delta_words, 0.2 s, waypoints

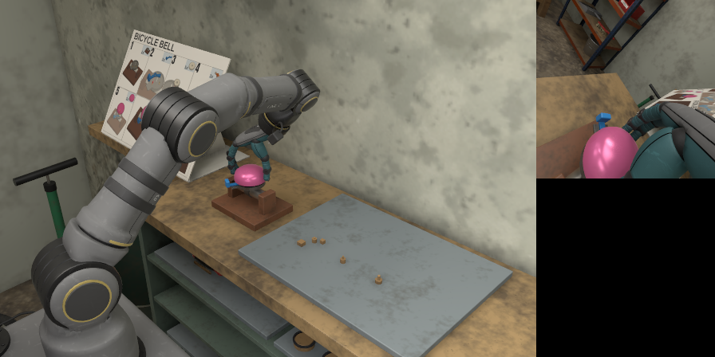R -54 543 1031, 0 100 1, -88 0 48, 64, tips 13 1 104, 18 77 105, 4 77 105. Base. Camera 634, -1 48 88, 100 3 0

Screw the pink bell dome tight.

R down 2 tipnear 1 ccw 2 close 17t500501500i500499500m500495500
